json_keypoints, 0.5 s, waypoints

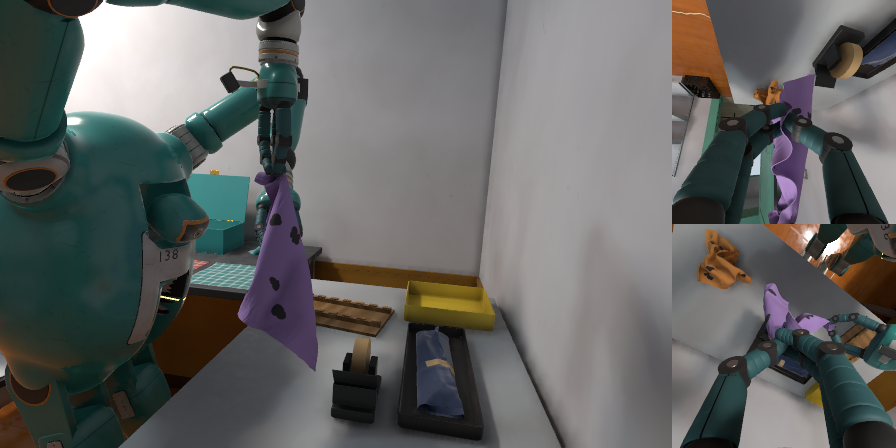R 384 -139 394, 0 0 -100, -54 84 0, 0, tips 0 -4 145, 12 -1 144, -12 7 147. L 354 -20 234, 20 -70 -69, 98 21 7, 0, tips 0 6 145, 12 -5 147, -12 -2 147. Base. Camera 580 -788 420, -15 98 -17, 99 16 5
{"right": {"points": [384.8, -138.3, 513.8, 389.8, -147.0, 393.8, 379.0, -130.2, 393.8], "thumb": [0.0, -4.3, 145.3], "index": [11.5, -1.3, 144.3], "middle": [-11.5, 7.4, 147.4]}, "left": {"points": [330.4, 63.7, 317.0, 364.0, -17.8, 235.0, 344.4, -22.0, 233.6], "thumb": [0.0, 6.3, 145.4], "index": [11.5, -5.1, 147.1], "middle": [-11.5, -2.1, 147.2]}, "base": [0.0, 0.0, 0.000]}

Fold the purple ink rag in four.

{"right": {"points": [368.1, -141.9, 486.1, 372.9, -150.2, 366.1, 360.9, -134.2, 366.2], "thumb": [0.0, 10.8, 137.1], "index": [11.5, -7.2, 141.1], "middle": [-11.5, -7.2, 140.8]}, "left": {"points": [331.3, 72.7, 357.4, 355.4, 18.0, 252.9, 335.6, 15.4, 251.6], "thumb": [0.0, -8.9, 137.6], "index": [11.5, 7.9, 140.9], "middle": [-11.5, 10.3, 141.1]}, "base": [0.2, 0.0, 0.000]}
